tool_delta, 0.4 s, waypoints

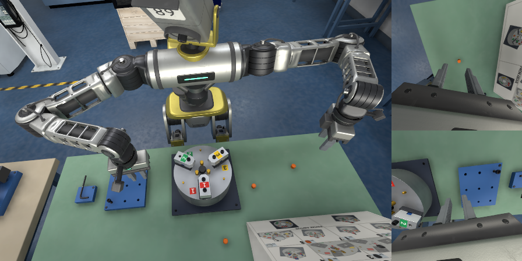R -226 617 265, 0 100 0, -98 0 -20, 25. L 392 576 356, 0 100 0, -28 0 -96, 42. Base. Camera 757, -5 81 58, 100 6 0

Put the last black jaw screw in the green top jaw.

R514595526499500429500 L500500500500500500500 B500500500
